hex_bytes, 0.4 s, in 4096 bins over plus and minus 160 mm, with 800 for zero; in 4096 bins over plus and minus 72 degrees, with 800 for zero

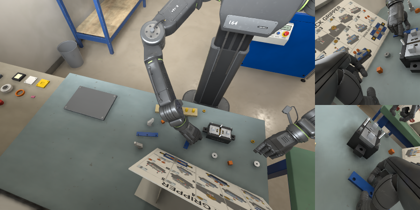R 135 679 269, 0 100 0, 90 0 -44, 10, tips 14 24 91, 14 56 91, 5 36 62, -9 34 56, -18 33 50. L 368 597 188, -21 97 -6, 87 22 44, 13, tips 14 -21 91, 14 -58 91, 5 -37 63, -8 -34 55, -18 -33 50. Base. Camera 677, -1 84 54, 100 1 0

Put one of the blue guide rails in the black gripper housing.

800800800800800800EB180E81980180B7EF7F4800800800800800800800800800800800800800800800D60800800800800800800800800800800800800800800800800800800
